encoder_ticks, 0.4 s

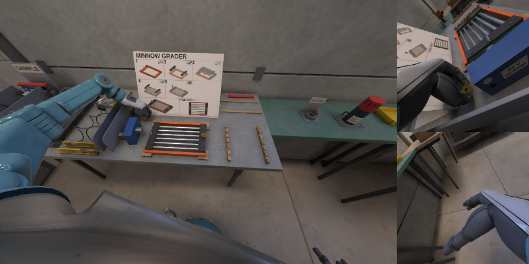R joints -29 74 -54 124 -49 -76 -132, 212 -399 783, 84 22 -49, 0 -91 -42, 96, tips 15 -12 123, 21 106 124, 4 106 125. L joints 54 59 -49 58 109 -72 -81, 500 450 868, 0 0 -100, -43 90 0, 19, tips 15 -28 124, 24 -63 126, 6 -62 125. Torso joints 320. Base. Head 18 52. Camera 135 24 1368, 58 19 -79, 32 -95 0
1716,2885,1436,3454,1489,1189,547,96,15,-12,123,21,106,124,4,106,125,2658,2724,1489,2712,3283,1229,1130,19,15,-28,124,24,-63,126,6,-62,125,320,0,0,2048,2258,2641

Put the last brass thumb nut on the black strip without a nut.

1715,2885,1436,3454,1489,1189,547,96,15,-12,123,21,106,124,4,106,125,2689,2781,1509,2809,3275,1203,1236,4,16,-40,121,23,-56,124,6,-57,123,320,0,0,2048,2257,2641
